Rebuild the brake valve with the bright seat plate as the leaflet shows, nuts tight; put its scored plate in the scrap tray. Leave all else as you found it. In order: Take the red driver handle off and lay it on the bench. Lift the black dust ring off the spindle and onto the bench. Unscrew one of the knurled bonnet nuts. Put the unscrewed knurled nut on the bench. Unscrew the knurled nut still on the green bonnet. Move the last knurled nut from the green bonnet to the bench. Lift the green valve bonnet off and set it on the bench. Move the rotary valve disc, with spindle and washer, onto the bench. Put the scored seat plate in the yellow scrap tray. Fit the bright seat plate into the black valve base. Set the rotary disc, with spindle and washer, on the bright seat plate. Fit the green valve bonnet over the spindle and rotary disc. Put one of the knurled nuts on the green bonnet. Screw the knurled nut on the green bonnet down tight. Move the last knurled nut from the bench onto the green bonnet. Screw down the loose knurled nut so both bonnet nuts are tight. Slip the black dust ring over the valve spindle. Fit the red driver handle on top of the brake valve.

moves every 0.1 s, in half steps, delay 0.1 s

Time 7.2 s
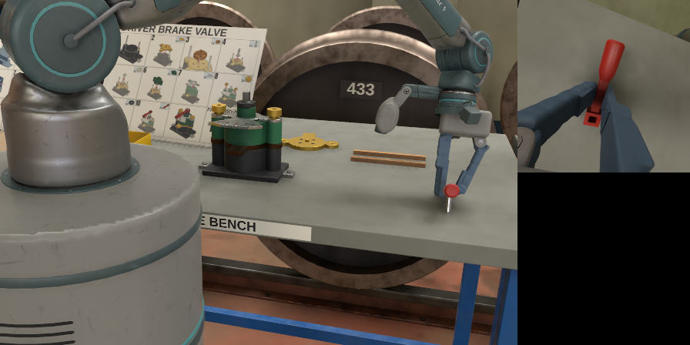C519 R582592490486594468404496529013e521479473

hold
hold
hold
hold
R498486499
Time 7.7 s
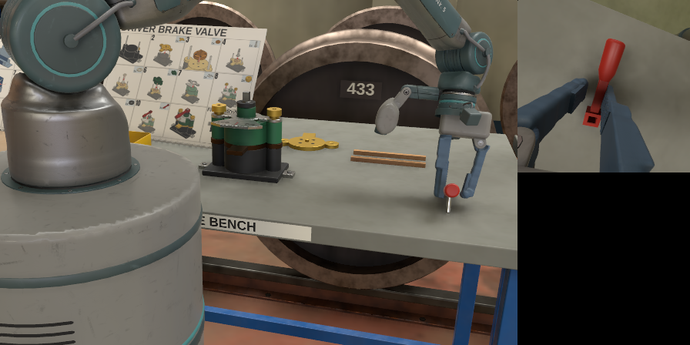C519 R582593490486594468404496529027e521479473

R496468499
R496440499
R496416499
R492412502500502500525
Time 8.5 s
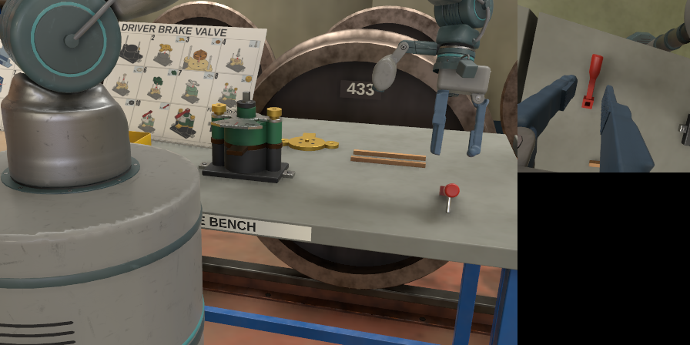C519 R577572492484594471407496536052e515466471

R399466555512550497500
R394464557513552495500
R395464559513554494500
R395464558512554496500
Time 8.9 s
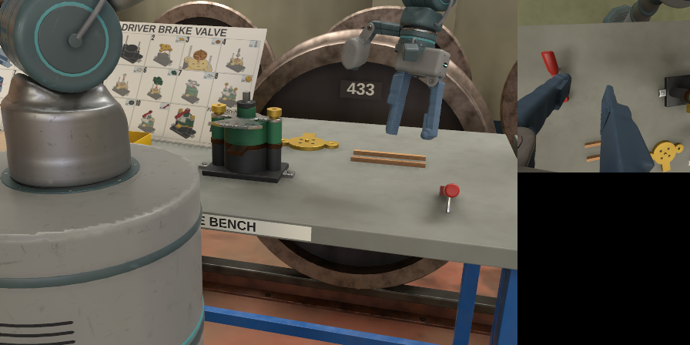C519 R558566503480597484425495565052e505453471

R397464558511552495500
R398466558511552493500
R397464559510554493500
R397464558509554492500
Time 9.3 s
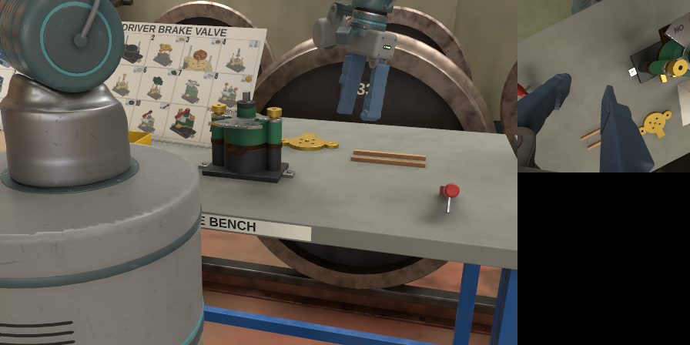C519 R537560515482598498453493588052e491440470

R399464557509552491500
R400464557508552490500
R400464556507552489500
R399464556506552489500
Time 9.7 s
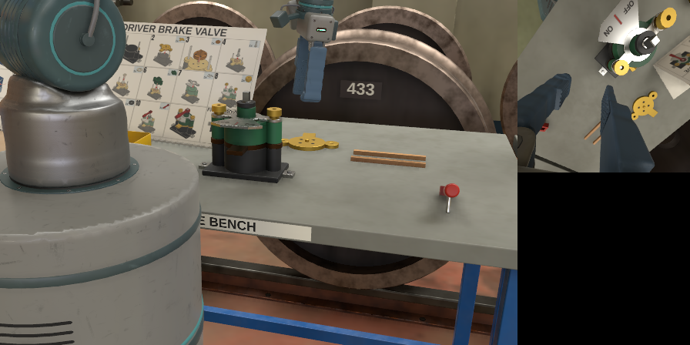C519 R517553527490599508488491599052e475430468

R399464553502552490500
R412472546502546492500
R434486535503538492500
R458506522503524495500
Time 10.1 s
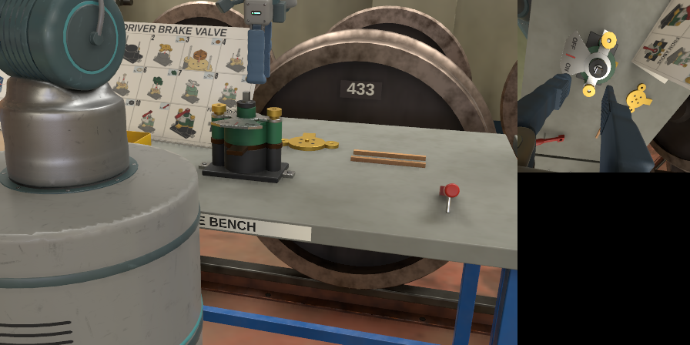C519 R499547537502599511521489597052e461424467

R476522511501512498500
R489526504
hold
R497502499
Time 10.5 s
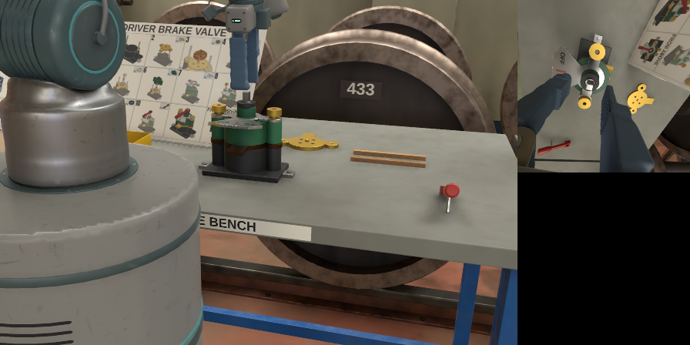C519 R495551540505599511529488595052e458424469

hold
hold
R499510498
R499524496501500502500
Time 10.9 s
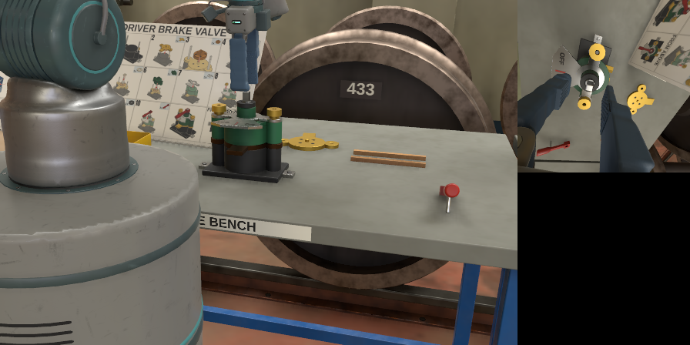C519 R495552540505599512528488595052e458424470

R499536496
R499538496
R498532494500498500500
R497522492
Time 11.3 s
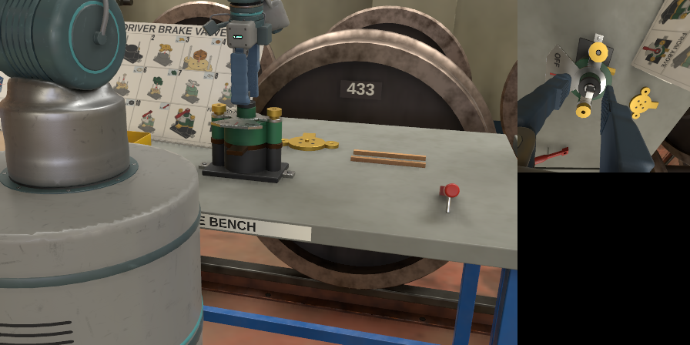C519 R495559540503599512529488595052e461427473

hold
hold
hold
R497498499500500500479
hold
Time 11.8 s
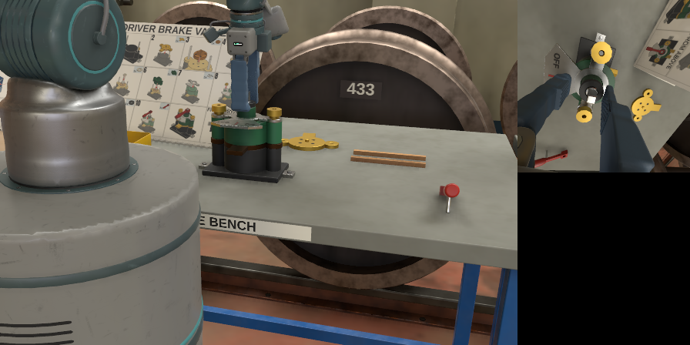C519 R495561539503599512528488595052e461428475

hold
hold
hold
hold
R497486499500500500492
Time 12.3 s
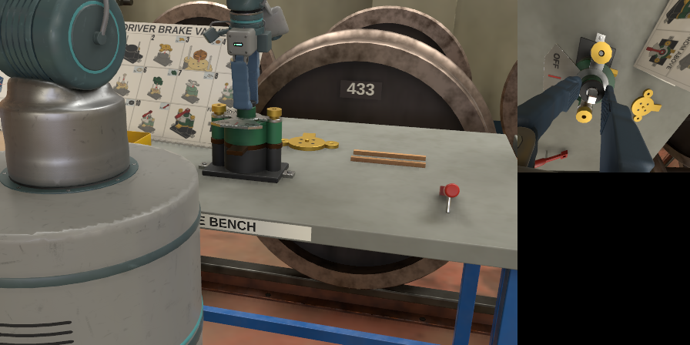C519 R495562539503599511528488595037e462428475

R497466499
R497444499
R497430497
R502436495
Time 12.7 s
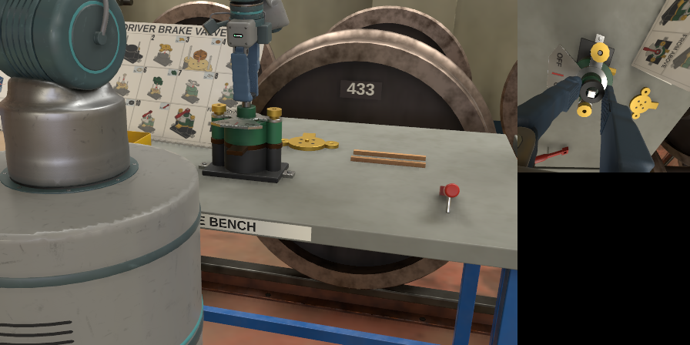C519 R495556539503599511528488595037e460426472

R511454490
R527484480
R545510466
R562532452
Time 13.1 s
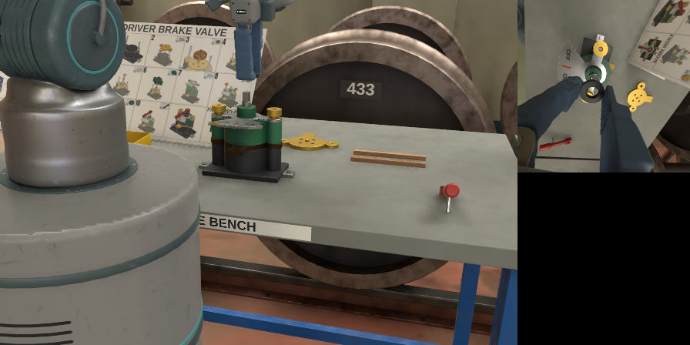C519 R497547538503599512528488595037e458423466

R576542443
R583544438
R584546436
R584546436
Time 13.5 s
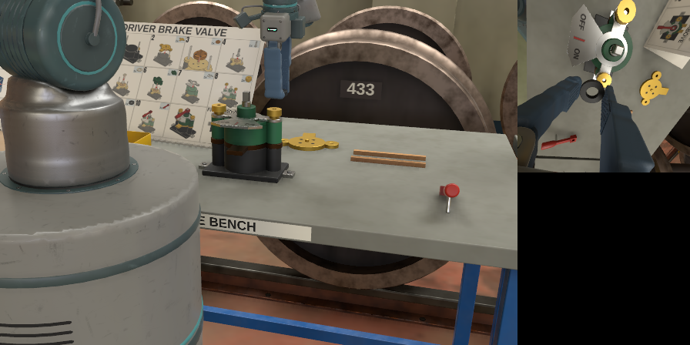C519 R512555527502599512528488595037e467425466

R583548438
R584546438
R584546438
R584546436
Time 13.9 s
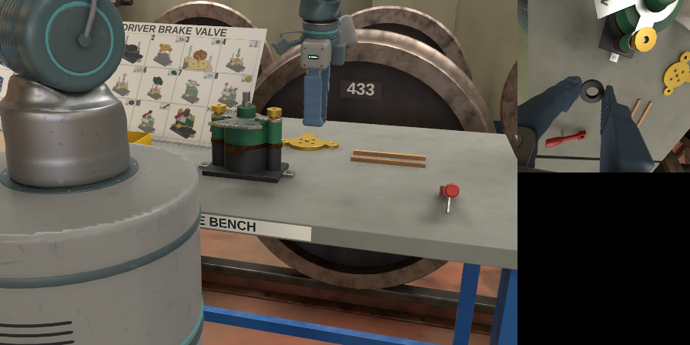C519 R529565515502599512528488595037e479430466

R582546436
R584544438
R584544438
R573548446
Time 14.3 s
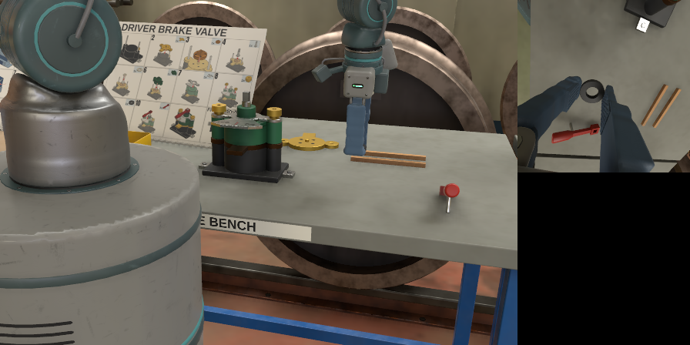C519 R547575503502599512528488595037e493438463

R555554458
R533562474
R514566487
R501558496
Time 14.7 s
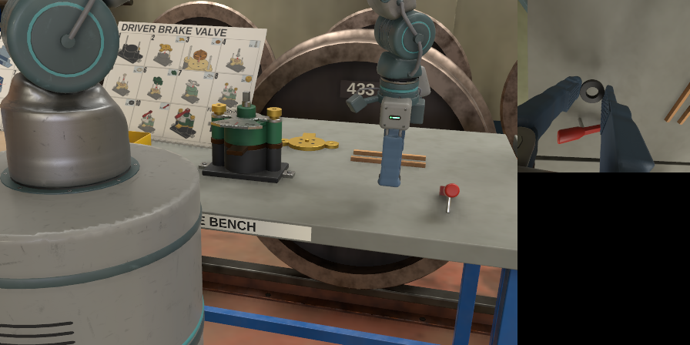C519 R558585495502599512528488595037e505447461

R497542499
R497524499
hold
hold
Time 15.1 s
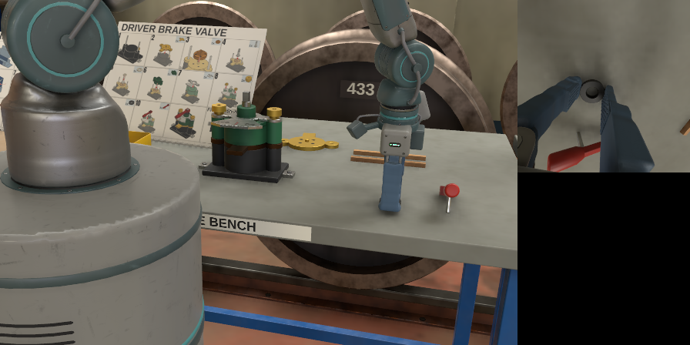C519 R559596494503599511528489595037e509453463

hold
R498500501502500499514
hold
hold
hold
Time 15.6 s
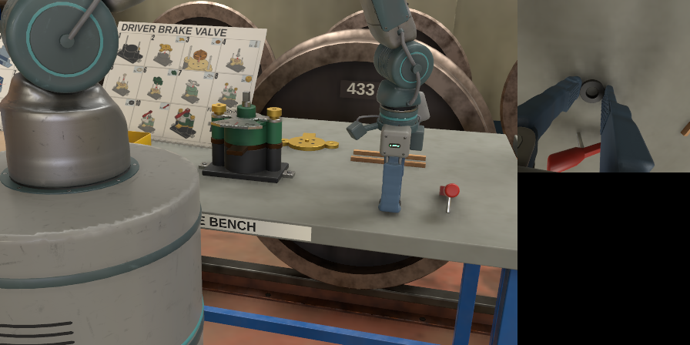C519 R559596494503599511528488595040e509453464

R496504493
hold
R496494495
R497476497
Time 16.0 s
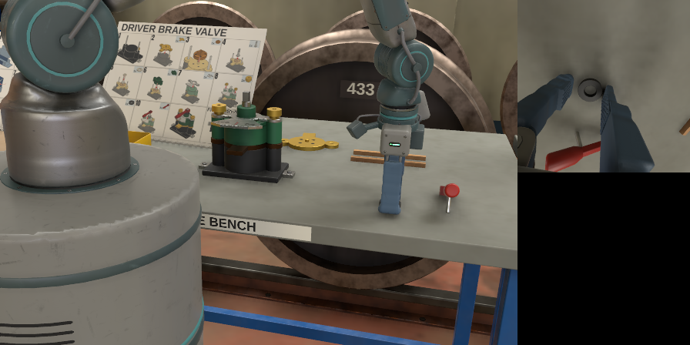C519 R560596494503599511528488595049e509453464

R496448501
R495422504
R480418511500504500486
R459430522498510501500
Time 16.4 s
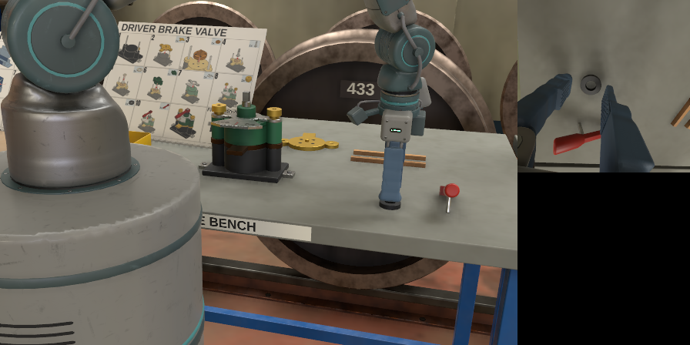C519 R559587494503599512528488595051e505447462

R437444537496514501500
R420450549496518501500
R410452554497520503500
R406452554497522503500
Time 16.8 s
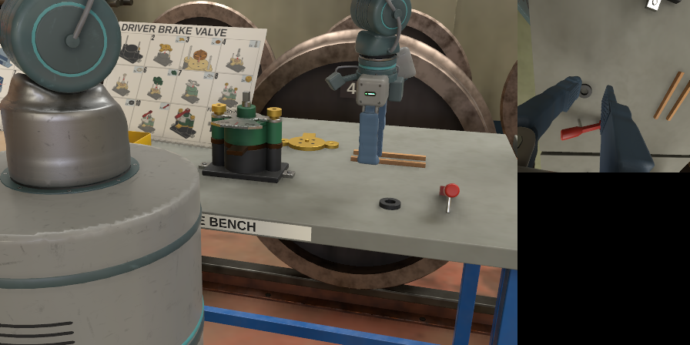C519 R548575501504599510537490593037e493438463

R406452554496520502500
R407452556496520502500
R407452556498520504500
R407454555498522504500
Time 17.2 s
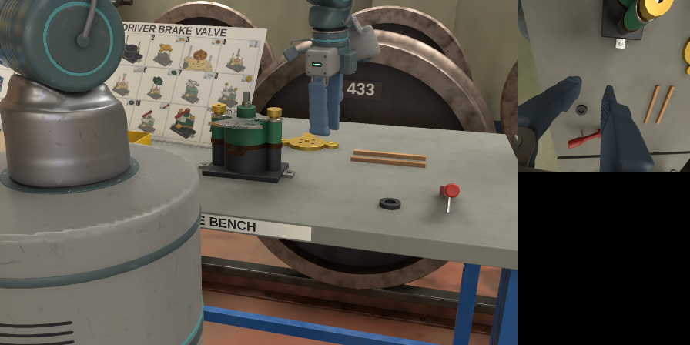C519 R530566513505600506550492586037e479431467

R407454555498520504500
R405454556498520504500
R406452555498520504500
R405452555498522504500
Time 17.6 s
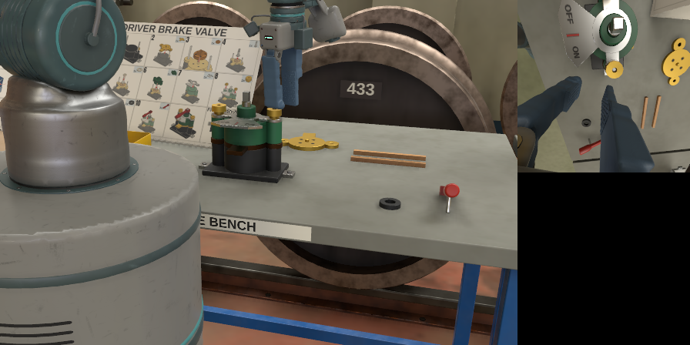C519 R511557524504600503562495578037e467426468

R406452554498520504500
R408454555498520504500
R417464548499518504500
R434478540499516504500
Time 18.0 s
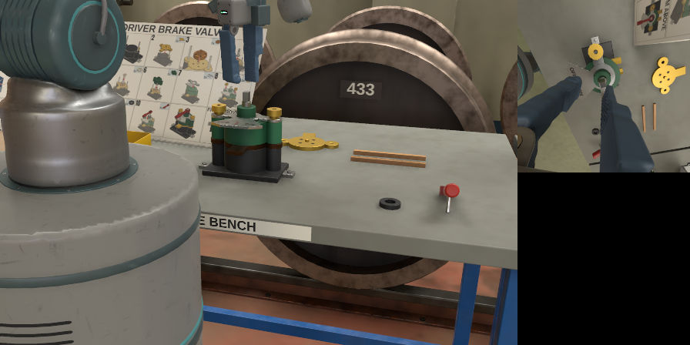C519 R493548535503600501573497568037e457424469

R454504526499510504500
R476536514
R489556504
R497554500502500501500
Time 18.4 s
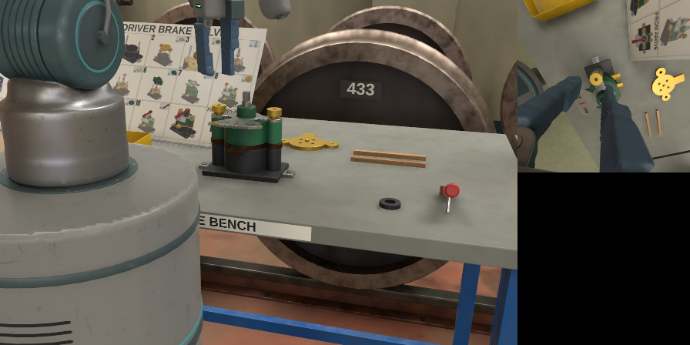C519 R483549541501600500578499562037e454425473

R498536499
R500516497
hold
hold
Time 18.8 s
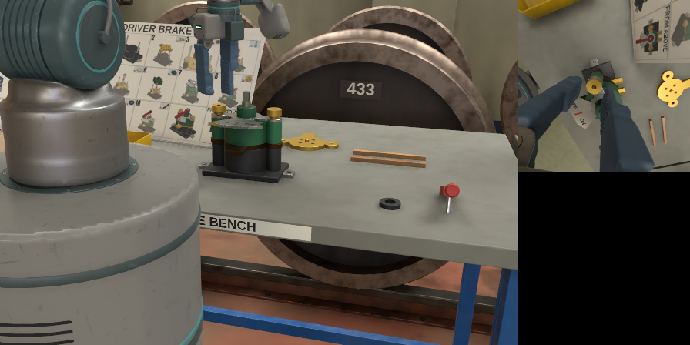C519 R483557542500600500578500562037e456428477

hold
R498514499
R500532497
R501540496
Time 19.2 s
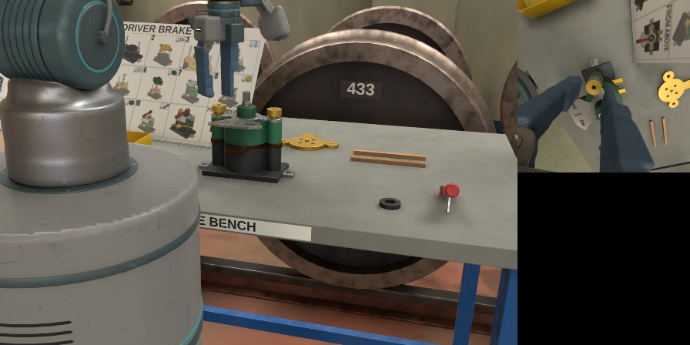C519 R483559541500600500578500562037e456428477

R500532497
R497518495
R492506494500500500479
hold
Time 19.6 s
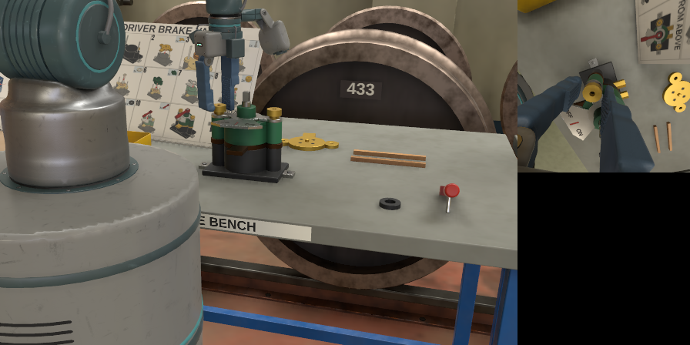C519 R483565541500600500578500562037e458430481

hold
hold
R498498499500496500500
R497498500500476500500
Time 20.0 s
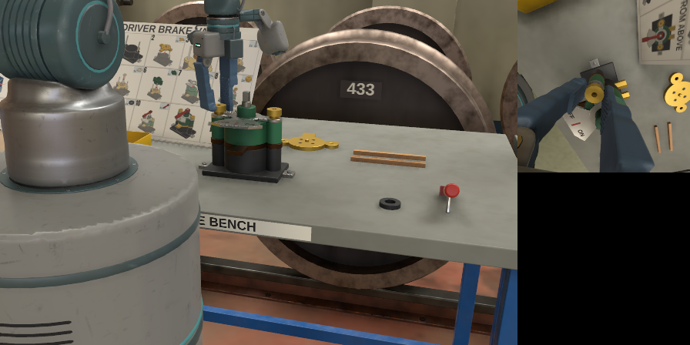C519 R482565541500600500578499562029e458430481

R493498502500448500500
R492498503500418500500
R487498504500396500500
R487498502500386500500
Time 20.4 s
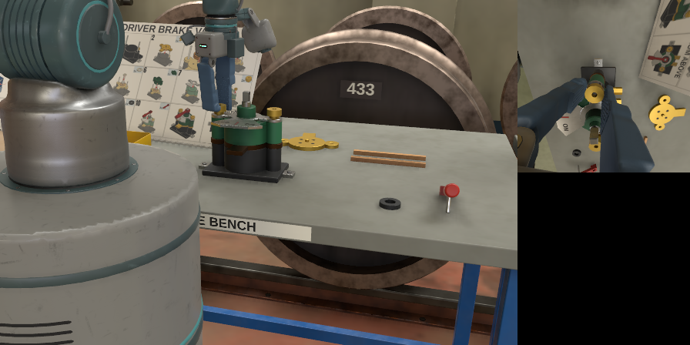C519 R481565542500600501546499589029e457430481

R485498500500384500500
R485498497500384500500
R486498496500382500500
R487498493498384500500
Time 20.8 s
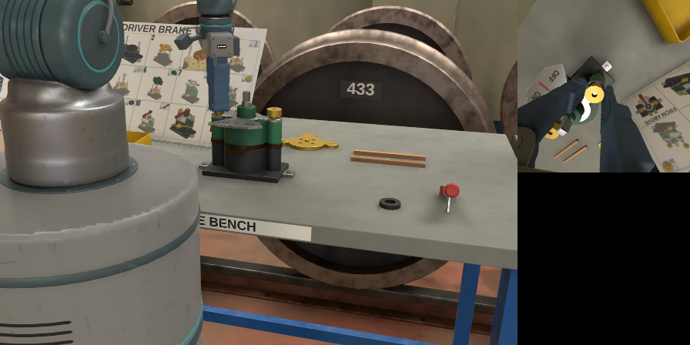C519 R478565542500600501467499594029e456430481

R489498490498384499500
R491498488498384499500
R494498487499382499500
R498498488499382498500
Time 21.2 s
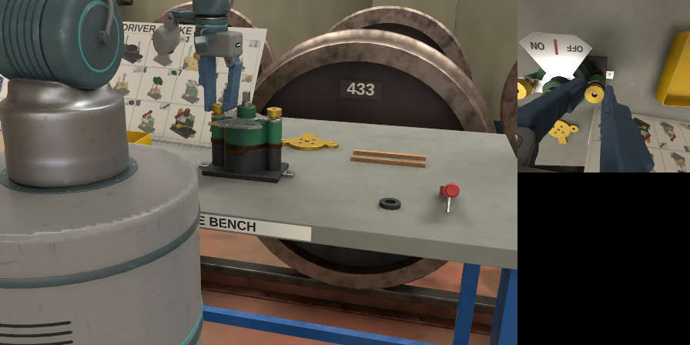C519 R476565540499600501408499540029e455429480

R500498487499384498500
R503498488500384498500
R505498488500384498500
R507498490501382498500
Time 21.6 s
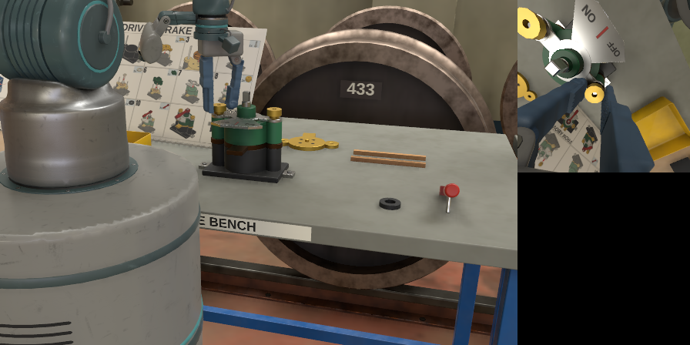C519 R476565537499600500408499460029e455429479

R509498491499382497500
R510498495500384497500
R510498497500384497500
R511498499501384497500
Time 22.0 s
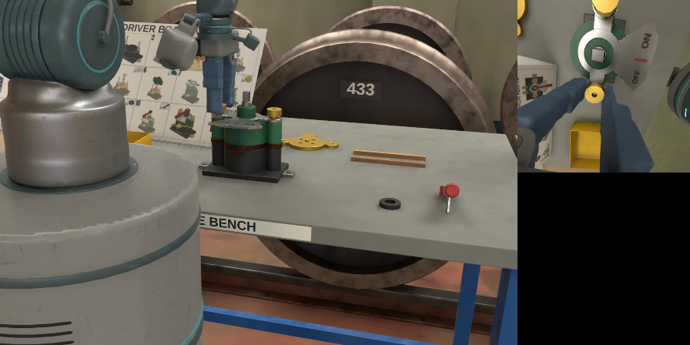C519 R478565535499600499466499406029e456428478

R511498501501382498500
R510498504502382498500
R509498506502386498500
R506498507503404499500
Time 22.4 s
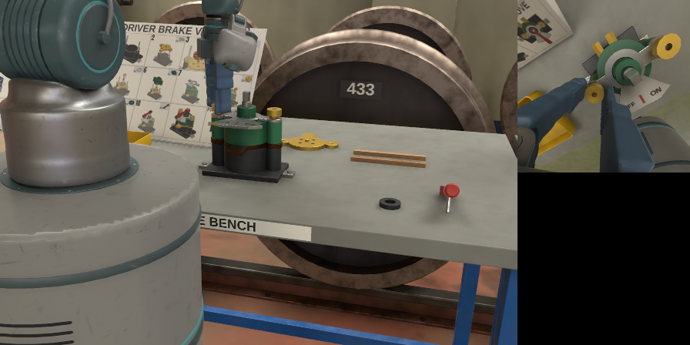C519 R481565535500600499547499411029e457429478

R503498507503428499510
R500498503503460500506
hold
R497498500502498499500
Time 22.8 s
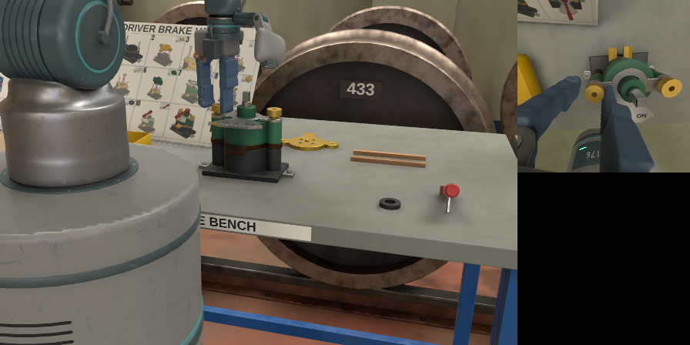C519 R482565536500600499580499440039e458429479

hold
hold
R497498500501506502500
R496496495501528502500
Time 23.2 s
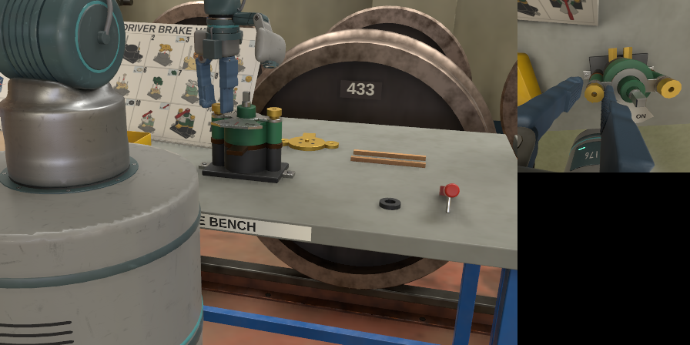C519 R483565536501600499580499440035e458429479

R495496491500556500500
R490496488502588499500
R485496487500612500500
R480496490500624500500
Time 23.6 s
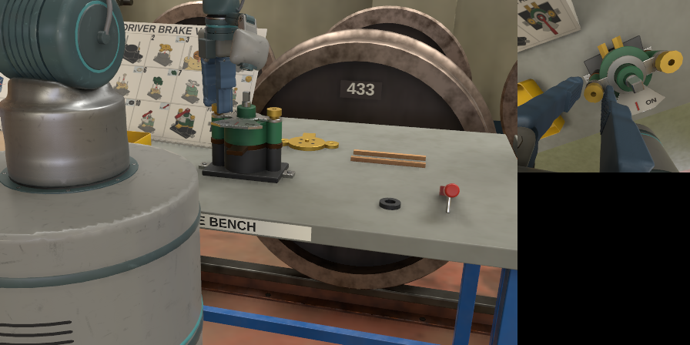C519 R481565535500600500546500411035e457428478

R480496497500624500500
R478498501500624500500
R480498504500624502500
R481498508501624502500
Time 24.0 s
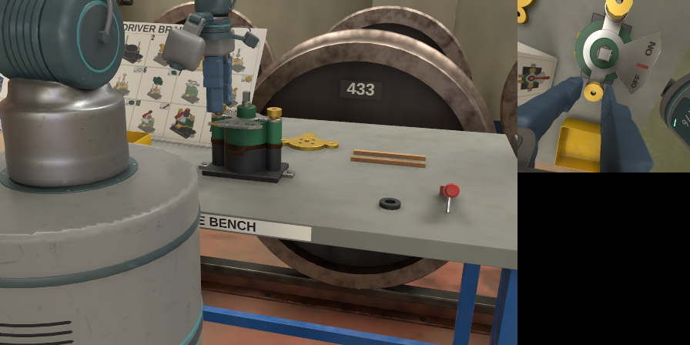C519 R478565534500600499461499408035e455428477

R486498512501624502500
R489498515501626501500
R493498517502626501500
R495496517500624500500
